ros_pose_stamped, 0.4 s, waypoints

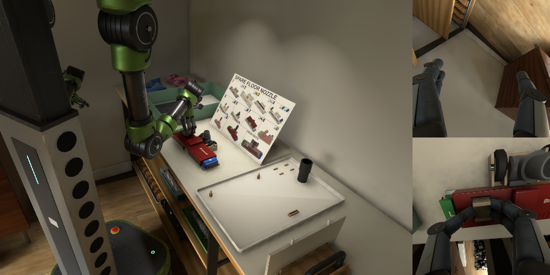R 456 -156 841, -3 -5 -100, -47 -88 6, 23, tips 0 -19 143, 12 22 146, -12 22 146. L 282 427 852, 33 35 -88, -94 6 -33, 126, tips 0 75 145, 12 -74 147, -12 -74 147. Base. Camera -496 -797 1529, 74 41 -53, 50 -86 2
right_pose: {position: {x: 0.4556, y: -0.1563, z: 0.8406}, orientation: {x: 0.970, y: -0.241, z: -0.007, w: 0.027}}
right_gripper: {position: 0.0234}
right_thumb: {thumb_x: 0.0000, thumb_y: -0.0186, thumb_z: 0.1429}
right_index: {index_x: 0.0115, index_y: 0.0219, index_z: 0.1456}
right_middle: {middle_x: -0.0115, middle_y: 0.0218, middle_z: 0.1458}
left_pose: {position: {x: 0.2823, y: 0.4270, z: 0.8524}, orientation: {x: -0.685, y: 0.685, z: 0.005, w: 0.247}}
left_gripper: {position: 0.1261}
left_thumb: {thumb_x: 0.0000, thumb_y: 0.0752, thumb_z: 0.1454}
left_index: {index_x: 0.0115, index_y: -0.0741, index_z: 0.1465}
left_middle: {middle_x: -0.0115, middle_y: -0.0741, middle_z: 0.1465}
base: {forward: 0.0000, left: 0.0000, turn_left: 0.000}

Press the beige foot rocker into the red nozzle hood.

right_pose: {position: {x: 0.4561, y: -0.1563, z: 0.8463}, orientation: {x: 0.970, y: -0.241, z: -0.005, w: 0.024}}
right_gripper: {position: 0.0085}
right_thumb: {thumb_x: 0.0000, thumb_y: 0.0091, thumb_z: 0.1291}
right_index: {index_x: 0.0115, index_y: -0.0025, index_z: 0.1364}
right_middle: {middle_x: -0.0115, middle_y: -0.0037, middle_z: 0.1365}
left_pose: {position: {x: 0.2818, y: 0.4270, z: 0.8529}, orientation: {x: -0.685, y: 0.685, z: 0.004, w: 0.248}}
